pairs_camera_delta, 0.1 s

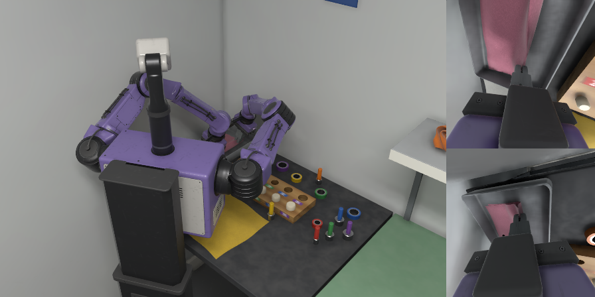R 69 -42 2018, -22 64 73, 67 64 -36, 2. L -58 31 1916, -22 64 73, 68 64 -36, 2. Base. Camera 1159, -2 -82 -57

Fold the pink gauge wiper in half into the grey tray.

R: position x=+6 y=+13 z=+1 rotation rx=-0.7 ry=+0.4 rz=-0.5 grip=-2 | L: position x=+6 y=+13 z=+1 rotation rx=-0.4 ry=+0.6 rz=-0.8 grip=-2 | base forward=+0 left=+0 turn_left=+0.0
